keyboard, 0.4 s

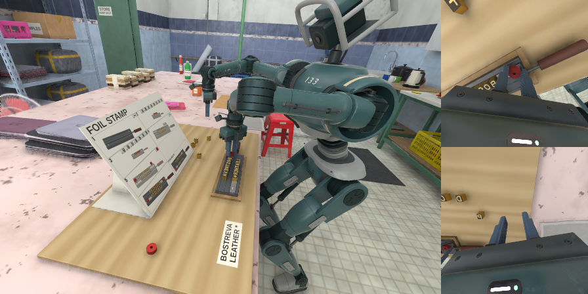R -50 361 1034, 0 100 0, -7 0 100, 32. L 72 429 741, -1 100 1, 80 0 60, 24. Base. Camera 480, 3 48 88, 100 -6 0

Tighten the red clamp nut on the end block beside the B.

L> a1 k1 e50 x8
